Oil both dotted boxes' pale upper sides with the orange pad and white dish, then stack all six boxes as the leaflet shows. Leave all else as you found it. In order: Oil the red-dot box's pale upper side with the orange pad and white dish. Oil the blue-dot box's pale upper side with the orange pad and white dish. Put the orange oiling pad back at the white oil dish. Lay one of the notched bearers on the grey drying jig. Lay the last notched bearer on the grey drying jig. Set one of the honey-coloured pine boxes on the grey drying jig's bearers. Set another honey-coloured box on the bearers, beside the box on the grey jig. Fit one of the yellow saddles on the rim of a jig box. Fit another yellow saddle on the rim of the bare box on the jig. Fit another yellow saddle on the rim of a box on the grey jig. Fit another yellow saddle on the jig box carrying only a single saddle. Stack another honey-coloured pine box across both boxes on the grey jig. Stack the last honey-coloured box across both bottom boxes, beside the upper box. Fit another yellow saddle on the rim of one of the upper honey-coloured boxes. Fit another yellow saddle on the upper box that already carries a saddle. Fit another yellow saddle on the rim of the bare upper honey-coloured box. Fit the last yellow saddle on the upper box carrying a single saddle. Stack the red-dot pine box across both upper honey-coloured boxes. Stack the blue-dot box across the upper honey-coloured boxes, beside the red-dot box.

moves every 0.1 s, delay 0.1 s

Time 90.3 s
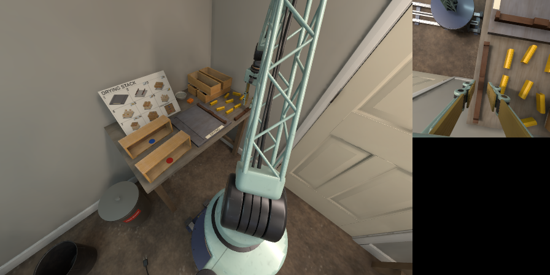C549 R578655465499600500430500571038e556485387

hold
hold
hold
R500506500
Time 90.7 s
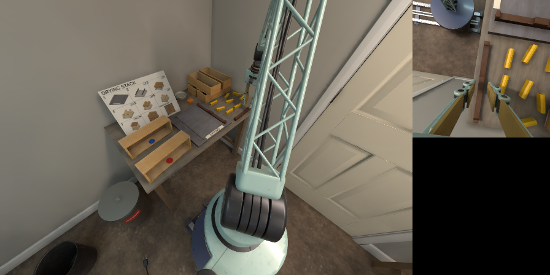C549 R578655465500600500430500571038e556485387

R500512500
R500521500
R500524500
R500520500
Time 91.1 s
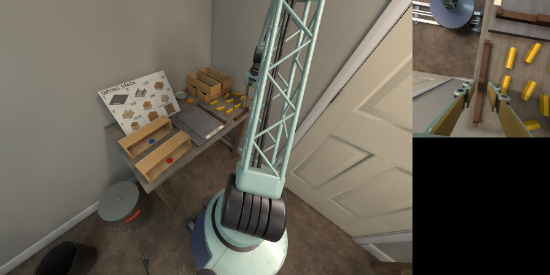C549 R578661465500600499430500571038e557489391

R500513499
R500505500
R500502500
hold
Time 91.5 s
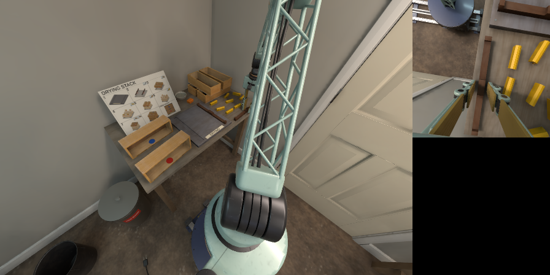C549 R578666465500600500430500571038e558490392

R500500500500500500474
hold
hold
hold
